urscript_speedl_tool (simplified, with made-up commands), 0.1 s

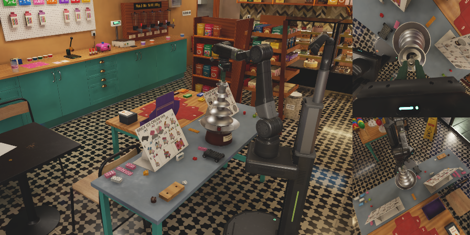R 331 602 2014, 0 100 0, -16 0 99, 20. Base. Camera 1093, 0 41 91, 100 0 0

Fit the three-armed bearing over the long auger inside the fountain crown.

speedl(in_tool([-0.008, 0.009, 0.017, 0.00, 0.00, 0.00]), a=5)
rq_move(223)
set_base([0.000, 0.000, 0.00])
